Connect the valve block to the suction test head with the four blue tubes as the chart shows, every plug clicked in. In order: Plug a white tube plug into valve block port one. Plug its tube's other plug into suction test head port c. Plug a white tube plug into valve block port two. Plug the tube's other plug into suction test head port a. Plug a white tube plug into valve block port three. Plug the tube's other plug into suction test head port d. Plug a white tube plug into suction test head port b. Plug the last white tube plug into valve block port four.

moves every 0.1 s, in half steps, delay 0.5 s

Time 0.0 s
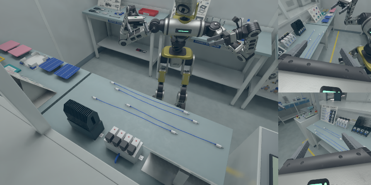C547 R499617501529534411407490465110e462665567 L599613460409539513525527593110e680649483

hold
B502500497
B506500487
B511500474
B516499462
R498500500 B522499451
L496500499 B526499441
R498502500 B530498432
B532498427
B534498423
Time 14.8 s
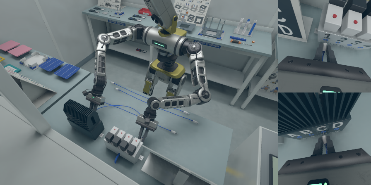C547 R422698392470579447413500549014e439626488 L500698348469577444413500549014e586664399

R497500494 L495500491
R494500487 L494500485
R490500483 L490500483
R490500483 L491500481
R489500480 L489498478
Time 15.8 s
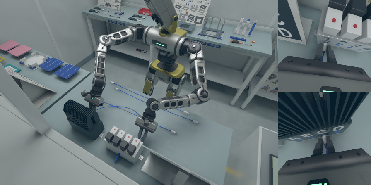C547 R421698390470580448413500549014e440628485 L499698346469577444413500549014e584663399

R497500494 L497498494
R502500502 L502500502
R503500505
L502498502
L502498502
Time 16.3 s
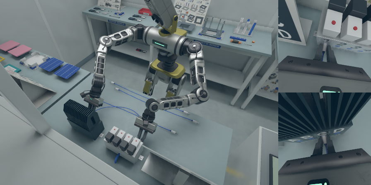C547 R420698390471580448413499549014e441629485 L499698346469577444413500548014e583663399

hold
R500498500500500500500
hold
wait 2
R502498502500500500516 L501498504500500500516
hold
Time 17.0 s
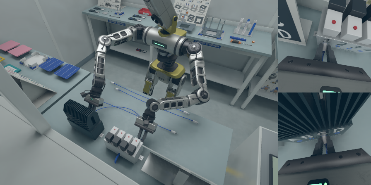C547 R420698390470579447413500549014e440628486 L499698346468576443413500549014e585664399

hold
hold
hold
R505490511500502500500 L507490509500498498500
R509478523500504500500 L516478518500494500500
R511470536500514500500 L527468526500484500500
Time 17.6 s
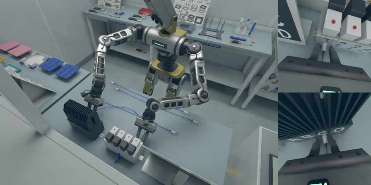C547 R421698390470579447413500549030e440628486 L499698346468576443413500549030e585664399

R508468542500528500500 L534468529500472500500
R506472541498536500500 L537472527500464500500
R500478542500538500505 L541478524500462500505
R498484542500538500500 L541484522502462500500e499490496
R498486542500538502507 L544486520502462500509e502474488
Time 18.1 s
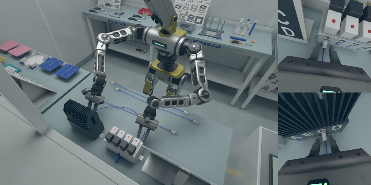C547 R422694394467579448415500553030e438623489 L502694350472576442410500544030e587663398

R496488542500538502500 L546488518500462498500e504468486
R496492542500536500504 L548492519500462498504e506466487
R494494542500536500500 L550496519500462500500e506466489
R492498543502538500504 L550498517500462500504e508466489
R492500541502538500500 L548500515502462500500e505468491
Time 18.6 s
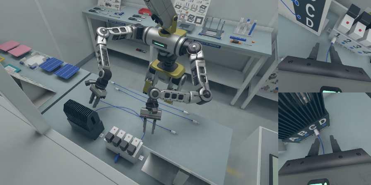C547 R422688406451578461438500578039e437616492 L513688356492576436401499512039e588661397

R490502541500538502505 L549500513502462500504e507468491
R491504539500538502500 L548504515500462498500e505470493
R491506539500538500500 L548506515500462498503e503474494
R491508537500536500500 L545508512502460500500e503474494
R491510535500536502500 L543508510502462500500e503472494
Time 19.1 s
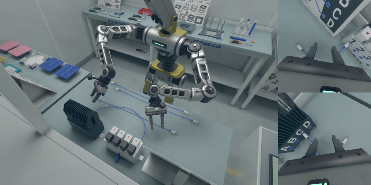C547 R421687417441578480468500595047e438614492 L526687361514576437403499477047e590652394

R492512531502538502500 L541510510500462500500e499476496
R492512529502538500503 L537512509500462500500e499474496
R494514525500536500500 L533514509500462500500e497476495
R495514523500536500500 L529514508500462500500e492482497
R495516520500536500500 L525516508500464500500e488486498
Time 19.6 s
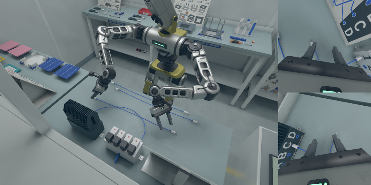C547 R419688427437577501501500600052e439615490 L538688364536577446417500445054e591644393

R496516516502532502500 L520516505502468500500e486486498
R496518512502524502500 L512518504502476500500e488492498
R497518506500516500500 L508516503500484500500e490496499
R497510504 L504510503e496498499
R500504502500502500500 L502504500500498500500e500500500
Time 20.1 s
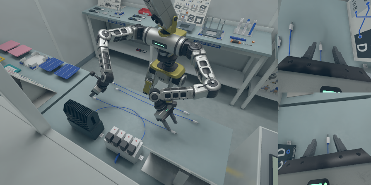C547 R417692434440577522535500594055e441619486 L547692366552576461441499420054e590639392

Le498500500
hold
hold
hold
hold
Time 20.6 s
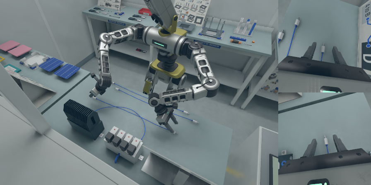C547 R416695436443576531547500588055e442623484 L549695367557576469452500412054e588638392

R500498498
L498500500
R500500498
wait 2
R500508500500500500490 L500508500500500500491
R500518500500500500479 L500518498500500500480e496498499
R498532500 L500532498500498500500
R498542500 L500540500
R500542500 L500540500
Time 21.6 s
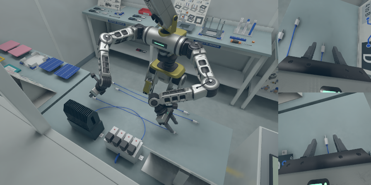C547 R416695435443576530547500588055e442623484 L549695366556576469452500412054e588638392

R500534500 L500532500
R500522500 L500522500
R500514500 L500514500
hold
L500502500
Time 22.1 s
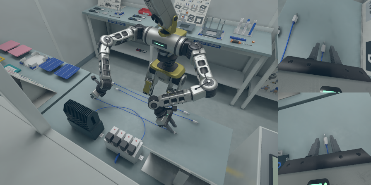C547 R416702435443576531547500588034e443628482 L549702366557576469452500412034e586640392

R500500500500498500466 L500500500500500500466
hold
hold
hold
hold
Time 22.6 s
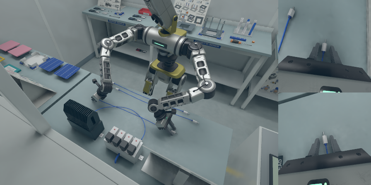C547 R416707435443576530547500588034e444630482 L549707366557576469452500412034e585642392

hold
R502482498500498500500 L496482499500502500500
R505464495500494500500 L492464501500508500500
R510456487500482500500 L484456500500520500500
R515460482500470500500 L478460499500530500500
R519464476500464500500 L472466498500536500500
R522470473500464500500e499464510 L466472499500538500500
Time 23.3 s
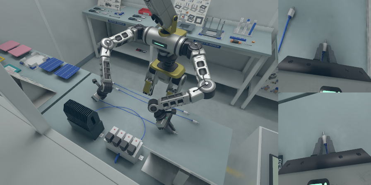C547 R416707435443576530546500589014e443630482 L549706366557576469452500412014e586641392

R524476469500464500500e504470503 L460476498500538500500
R527482465500462500500 L456480500500538500500
R530484462500462500500 L454484500500538500500
R530486460500462500500 L450486499500538500500
R532490458500464500500 L448490499500538500500
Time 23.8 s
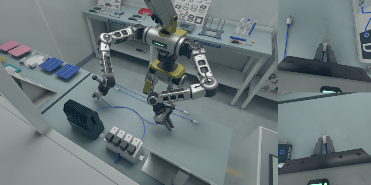C547 R420696431437576516525500597014e442620485 L543696366548576457433500426014e587636391

R534494456500464500500 L446494499500538500500e484488500
R535496454498462500500 L446496497500538500500e484486500
R533498454498462500500 L444496496500538502500
R533500454500462500500 L444502498500538500500
R533502454500462500500 L444504496500538500500
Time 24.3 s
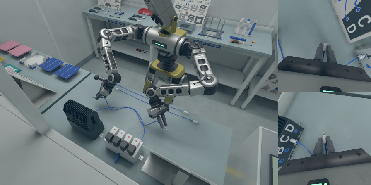C547 R427692421436576494491500600014e443616485 L531691366530576443412500453014e584633391

R531506454500464500500 L444506494500538500500
R528508455500464500500 L446506495500540502500
R526510457500462500500 L450508493500540502500
R522510459498462500500e503506494 L453510491500538502500
R520512460498462500500 L455512492500538500500
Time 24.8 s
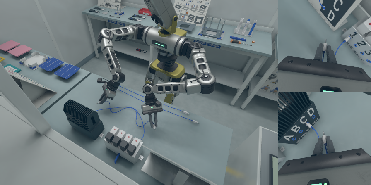C547 R436691409441576473457500591014e445616483 L516691365509576436401500487014e580631391

R515514462500464500500 L459514490500538500500
R513516465500466498500 L465516489500536500500
R508516469498468500500 L471516488500532502500
R501516476498478500500 L478516487500522502500e500502500
R497514481500488500500 L484514486500512500500
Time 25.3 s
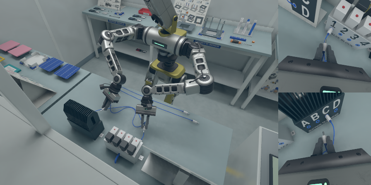C547 R443693397454576454430500571014e446618481 L502693364486576437402500522014e579632391

R498508488 L491508491500506500500
R501504496500498500500
hold
hold
hold
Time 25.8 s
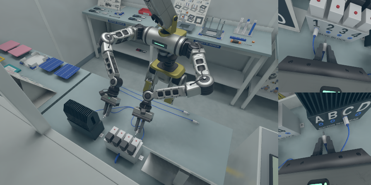C547 R445697389467576444413500550014e445622481 L494697360469576443412500547014e580633391

hold
hold
hold
hold
hold
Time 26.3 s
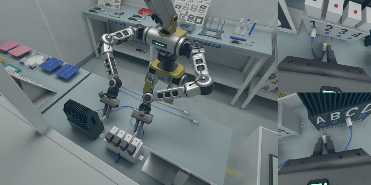C547 R445698388468576443413500549014e445623481 L494698360468576443413500549014e580634392

hold
R493500489 L495500491
R489500480 L490500483
R487500478 L489500478
R489500480 L491500481
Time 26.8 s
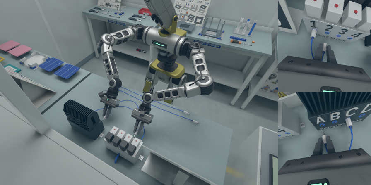C547 R445698388468576443413500549014e445623481 L494698360468576443413500549014e580634392

R492500485 L492500485
R494500487 L492500487
R494498487 L493500489
R493500489 L493500489
R493500489 L494500487
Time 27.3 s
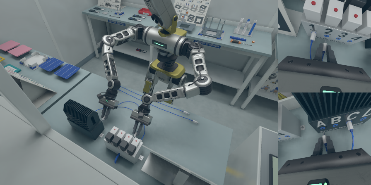C547 R442698384468576443413500549014e447625479 L492698356468576443413500549014e578634392

R492500487 L492500485
R490500483 L490500483
R488500482 L490500483
R489498480 L489498478
R487498478 L489498476
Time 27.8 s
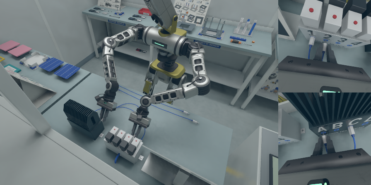C547 R441698381469576444413500549014e449627477 L490698353468576444413500549014e576634392

hold
R490498484 L492498485
hold
hold
R497498494 L497498494
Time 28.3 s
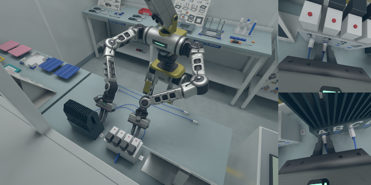C547 R439698379469577445413500549014e451629476 L489698351469577444413500549014e574635392

R502498502 L502498502
R501498504 L501498504
hold
R502498502
hold
R502498502500500500516 L502498502498500500516
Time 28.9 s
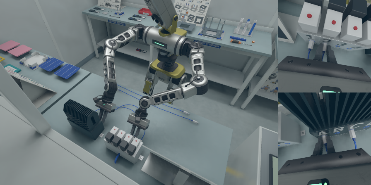C547 R439698379469577444413500549014e450628476 L489698351469577444413500549014e575635392

hold
hold
hold
R500500502 L502500502
R504488513500502500500 L509488511500498500500
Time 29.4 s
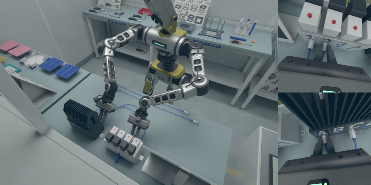C547 R439698379469576443413500549016e450628476 L489698351468576443413500549016e575635392

R510476528500506500500e490462511 L521476521500494500500e519480497
R514468544500518500500 L538468530502484500500e525474495
R516468557502530498500 L556468534502472500500
R516472561502536498500 L566472535502464500500
R516478563502538498504 L572478532502462498504
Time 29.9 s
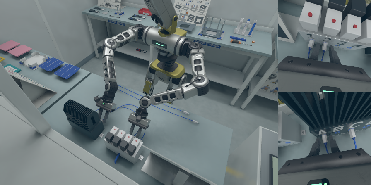C547 R440697380468576444413500549030e449627477 L490697352469576443412500548030e576634392

R513484566502540498500 L578484531502462498500
R512488570502540498505 L582488532500462498507
R514490575502540498500 L589490530500460498500e534492503
R514492577505538497504e501478508 L593492531502460500504e542492504
R514494577505538497500 L599494532502462500500e552498505
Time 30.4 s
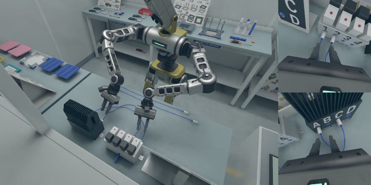C547 R444690395456577454428500569034e447615481 L505689361483577438403500526032e584629391

R511496578502540498504 L601496530502462500505e549500509
R511504578502540498500 L601504530502460498500
R511504578502540498504 L599504530502460498504
R512502574500540498500 L597502528502462500500
R512506574501538496503 L599508526502462500500
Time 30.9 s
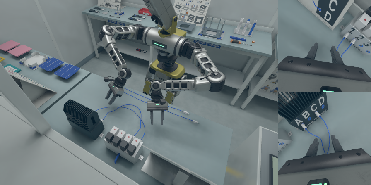C547 R448686416444579475459500591047e447608483 L531686370507577437401499488048e595628392

R510508570503538496500e493496505 L593510525502462498500
R509510568502540498500 L587510524502462498500
R510514562500540498500 L584512524502462500500
R508514558501538496500 L578514521502462500503
R507512551501538496500 L566512517500462500500
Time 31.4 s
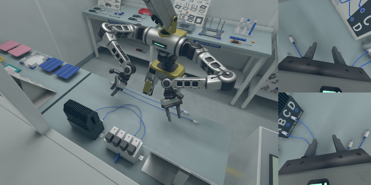C547 R451688436440580496494501600054e445607486 L557688377528578444411499455052e610630396

R506516545500538498500 L558514516500462500500
R505518537500536498500 L549516513502464500500
R504516529500532498500 L539516509502468500500
R503516519500522498500 L525516508500478500500
R503516510500514500500 L516516504500486500500
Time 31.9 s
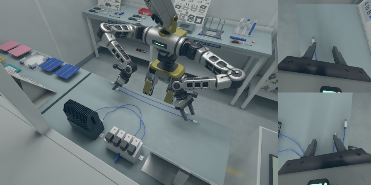C547 R454690450444581515526500597054e443609488 L576691382543579456429499430055e622632401

R501510506 L508510503
R500504502500502500500
L500500500
hold
hold
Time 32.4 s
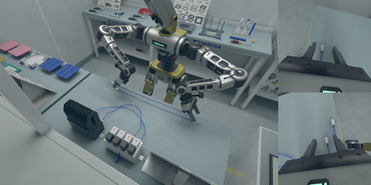C547 R455695457450582528549500587054e441613488 L585695384552579468448500414055e626633404

hold
R500508500500500500491 L500508500500500500491
R500518500500498500480 L498518500500498500479
R500532500 L498532500
R500540500500498500500 L500542500500496500500
R500540500 L500540500
R500532500 L500532500
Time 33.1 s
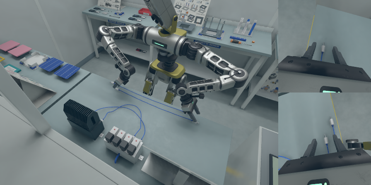C547 R455696457450582528550500587052e441613488 L585696384552579469449500414055e626633404

R500522500 L500522500
R500514500 L500514500e493496495
Re503498496 Le495496495
hold
hold
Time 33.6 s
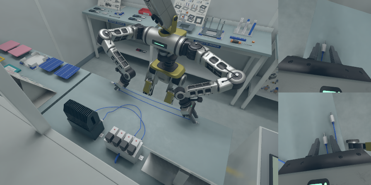C547 R455705457450582528549500587034e442619485 L585705384553579470451500413034e623636402

R500500500500500500466 L500502500500500500466
R500500500
L500500500
hold
hold
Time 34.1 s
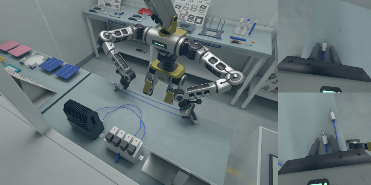C547 R455707457450582528548500587034e442619485 L585707384553579470451500413034e622636402

hold
R498484498500498500500 L494482499500502500500
R495466493500494500500 L486466498500506500500
R488456486500482500500 L470458496500518500500
R483458477500470500500 L456458494500530500500
R478464471500464500500 L441464490500538500500
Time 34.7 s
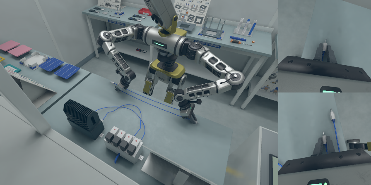C547 R455707457450582528548500587014e442619485 L585707384553579470451500413014e622636402

R474470468500462500500 L433470489500538500500
R471476464500462500500 L425476490500538500500
R469480459500462500500 L419480489500538500500e447488476
R468484455500462502500 L411484488500538500500e441486476
R464486453500462502500 L405488485500538500500
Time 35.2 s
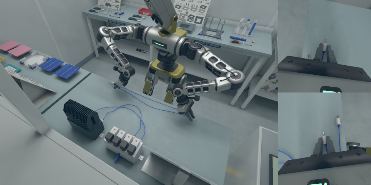C547 R451697453445582518531500595014e441612488 L576697383546579460435500424014e620634400

R462490450500462500500 L401490484500538500500
R463492448498462500500 L397492484500538500500
R463496448498462500500e481512522 L395496485500538502500
R461498448500462500500e479520521 L395500483500538502500
R461500446500462500500 L395502483500538502500
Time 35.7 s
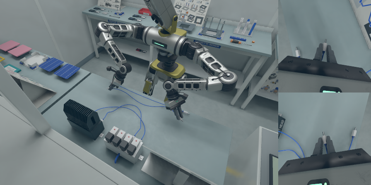C547 R442692441442582496492499600014e439608493 L551692380528579446411501454014e605631394

R461502446500462500500 L396502481500538502500
R463504446498462500500 L400504482500538500500e443496500
R463508448498462500500 L401506482498538500500e449496501
R466510451500462500500 L408508481500540502500e459504502
R468510451500462500500 L414512480500540502500e465506503
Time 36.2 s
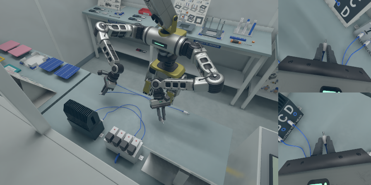C547 R432691428447582478462500592014e435611497 L526691376510579440401500484014e588630391

R472514456500462500500e491528505 L424514481500538502500e471506504
R472514458498462500500e489536509 L430516482500538502500
R475514462498464500500e491534505 L440516480500536500500
R478514467500468502500 L452516479500532500500
R483516473500478502500 L466516481500522502500
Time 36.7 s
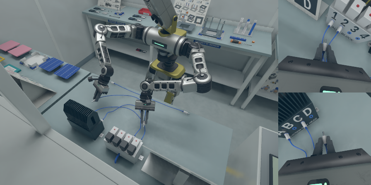C547 R423693415458582462433500574014e433616499 L500693371489579440402500519014e575630392

R489514478498486500500 L480516485500512502500
R496508487 L491508491
L498502498500502500500
L500500500
hold
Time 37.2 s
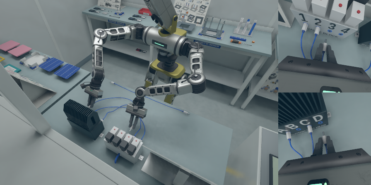C547 R416697405470582451414500551014e432624499 L485697366471579446412500547014e570632393

R498500500 L500500498
R493500491 L495500489
R490500483 L493500481
R489500478 L491500479
R491500481 L491500481
R492500485 L490500484
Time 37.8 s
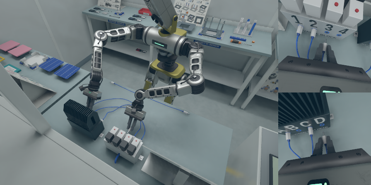C547 R416698404472581449413500549014e432625498 L484698365470579446413500549014e569633393

R492500487 L492500487
R494498487 L493500489
R493500489 L495500489
R493500489 L494500487
R492500487 L494500485
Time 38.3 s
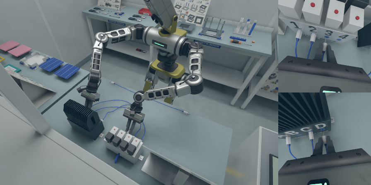C547 R413698399472582449413500549014e434628494 L482698360470579446413500549014e567634393

R488500482 L491500481
R488500482 L491500481
R489500480 L489500478
R487500478498500502500 L489500476
L491500481
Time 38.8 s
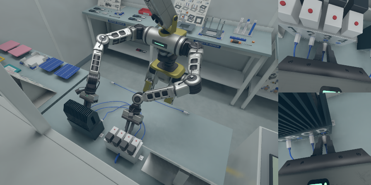C547 R412698397472582450413500549014e436629491 L480698358470579447413500549014e565634394

hold
hold
R497498495 L497500494
R500500502 L502500502
R501500504
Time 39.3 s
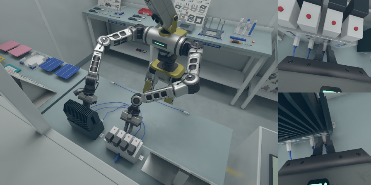C547 R411698395473583451413500549014e438631489 L479698357471580447413500549014e564635394

L502500502
hold
hold
R502498502500500500516 L502498502500500500516
hold
